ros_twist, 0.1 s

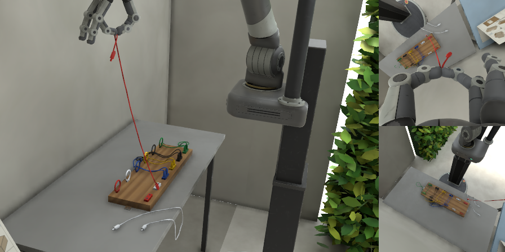R 475 385 660, 0 -1 -100, 59 81 -1, 0, tips 0 -11 158, 30 95 177, 0 7 160, -30 94 176. Base. Camera -93 1482 851, 26 -89 -37, -95 -30 6

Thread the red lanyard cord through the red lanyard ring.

twist: {linear: {x: 0.216, y: 0.057, z: -0.055}, angular: {x: 0.02, y: 0.02, z: 0.78}}
gripper: {position: 0.000}
thumb: {thumb_x: 0.000, thumb_y: 0.000, thumb_z: 0.000}
index: {index_x: 0.000, index_y: 0.000, index_z: 0.000}
middle: {middle_x: 0.000, middle_y: 0.000, middle_z: 0.000}
ring: {ring_x: 0.000, ring_y: 0.000, ring_z: 0.000}
cmd_vel: {linear: {x: 0.000, y: 0.000}, angular: {z: 0.00}}
